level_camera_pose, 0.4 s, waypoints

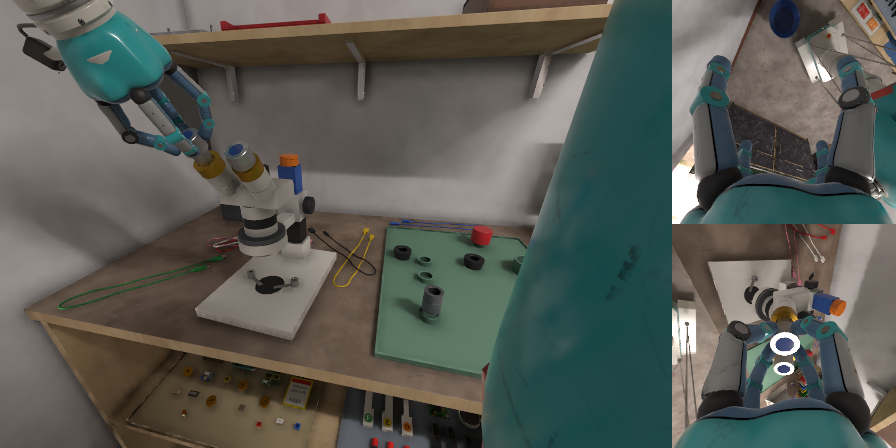R -192 30 334, 17 80 58, 84 -43 34, 26, tips 0 -19 123, 20 0 123, 0 21 122, -19 0 123. L -420 -143 -153, 3 100 -3, 36 2 93, 126, tips 0 73 123, 73 0 123, 0 -73 123, -73 0 123. Base. Head -53 24. Camera 342, 0 41 91, 100 0 0
R452508334517580558584457534026t500500500i500500500m500500500r500500500 L395464212503600497536502593126t500500500i500500500m500500500r500500500 B500500500 E500500

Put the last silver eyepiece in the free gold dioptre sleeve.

R453510335517580558584457534012t500514493i479500490m500481491r521500489
